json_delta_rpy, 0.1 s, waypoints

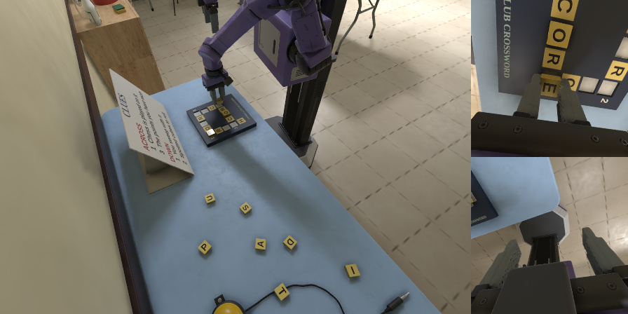R 338 -119 247, 0 0 -100, 0 -100 0, 94. L 406 120 53, 0 0 -100, 99 16 0, 27. Base. Camera 568 882 673, -16 -58 -80, -94 34 -5

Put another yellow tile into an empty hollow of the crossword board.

{"right": {"position": {"x": -0.1, "y": 0.0, "z": 0.0}}, "left": {"position": {"x": 0.9, "y": -1.0, "z": -11.4}, "grip": 0.00}, "base": {"forward": 0.4, "left": 0.0, "turn_left": 0.1}}
